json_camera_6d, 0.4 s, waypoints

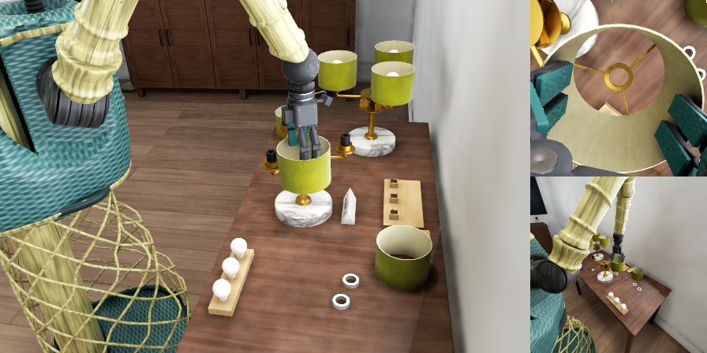R 99 -63 1268, 8 84 54, 22 51 -83, 97. Base. Camera 937, -7 -84 -53
{"arm": {"position": [0.099, -0.063, 1.268], "rotation": [0.972, -0.183, 0.149, 0.223, 0.510, -0.831], "gripper": 0.097}, "base": [0.000, 0.000, 0.000]}

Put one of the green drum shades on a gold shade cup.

{"arm": {"position": [0.066, -0.145, 1.269], "rotation": [0.972, -0.180, 0.152, 0.224, 0.511, -0.830], "gripper": 0.099}, "base": [0.000, 0.000, 0.000]}
